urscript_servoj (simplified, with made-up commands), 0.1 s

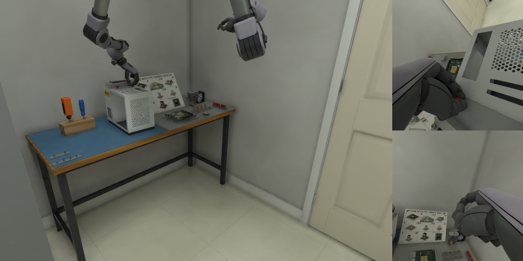R joints -7 21 136 62 -65 -6, 418 -141 1331, 13 60 -79, 75 46 47, 0, tips 33 78 95, 26 110 121, 5 40 64, -11 38 58, -27 36 55. L joints 5 33 72 64 -67 -88, 418 458 1021, 9 15 -98, -41 91 10, 2, tips 17 -38 124, 21 -53 125, 5 -57 125, -12 -43 55, -28 -40 51. Torso joints 802. Base. Camera -925 -478 1353, 87 31 -38, 34 -94 1
right: servoj([-0.1214, 0.3675, 2.3782, 1.0867, -1.1396, -0.1056])
right: rq_move(255)
right: set_thumb([0.033, 0.078, 0.095])
right: set_index([0.026, 0.110, 0.121])
right: set_middle([0.005, 0.040, 0.064])
right: set_ring([-0.011, 0.038, 0.058])
right: set_little([-0.027, 0.036, 0.055])
left: servoj([0.0905, 0.5719, 1.2485, 1.1185, -1.1778, -1.5369])
left: rq_move(250)
left: set_thumb([0.017, -0.038, 0.124])
left: set_index([0.021, -0.053, 0.125])
left: set_middle([0.005, -0.057, 0.125])
left: set_ring([-0.012, -0.043, 0.055])
left: set_little([-0.028, -0.040, 0.051])
set_torso([0.802])
set_base([0.000, 0.000, 0.0000])

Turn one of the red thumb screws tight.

right: servoj([-0.1187, 0.3640, 2.3770, 1.0855, -1.1429, -0.1062])
right: set_little([-0.027, 0.035, 0.055])
left: servoj([0.1089, 0.5712, 1.2284, 1.1221, -1.2030, -1.5770])
left: rq_move(255)
left: set_thumb([0.014, -0.044, 0.122])
left: set_index([0.021, -0.049, 0.123])
left: set_middle([0.005, -0.054, 0.123])
left: set_little([-0.028, -0.040, 0.050])
